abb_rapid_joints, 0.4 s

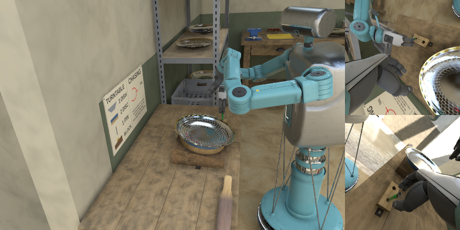R joints 54 38 -45 102 81 -79 -41, 475 -131 104, 0 0 -100, 5 100 0, 40, tips 15 19 124, 23 74 126, 7 75 125. L joints 89 16 -65 105 56 -94 -27, 534 23 270, 58 37 -73, -6 91 42, 40, tips 15 -19 125, 24 -74 125, 6 -74 125. Torso joints 243. Base. Camera 376 1347 811, 24 -86 -44, -97 -23 -6
T_ROB_R: MoveAbsJ [54.1,37.7,-44.7,101.5,81.3,-78.7,-41.4], vmax, fine, tool0;
T_ROB_R: g_MoveTo 40.2;
T_ROB_R: Set_thumb [15.2,19.3,124.0];
T_ROB_R: Set_index [23.5,74.3,125.9];
T_ROB_R: Set_middle [6.7,74.6,124.8];
T_ROB_L: MoveAbsJ [89.4,15.5,-65.3,104.7,55.8,-93.8,-27.1], vmax, fine, tool0;
T_ROB_L: g_MoveTo 40.4;
T_ROB_L: Set_thumb [14.8,-18.6,124.7];
T_ROB_L: Set_index [23.9,-74.3,125.4];
T_ROB_L: Set_middle [5.9,-73.7,125.1];
Set_torso [243.2];
Set_base [0.0,0.0,0.0];

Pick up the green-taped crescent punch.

T_ROB_R: MoveAbsJ [52.4,37.4,-45.4,100.3,80.1,-77.0,-43.2], vmax, fine, tool0;
T_ROB_R: g_MoveTo 39.8;
T_ROB_R: Set_thumb [15.3,19.1,124.0];
T_ROB_R: Set_middle [6.7,74.7,124.7];
T_ROB_L: g_MoveTo 40.2;
T_ROB_L: Set_thumb [14.7,-18.2,124.7];
T_ROB_L: Set_index [23.9,-74.1,125.4];
T_ROB_L: Set_middle [5.9,-73.9,124.8];
Set_base [0.0,0.1,0.0];
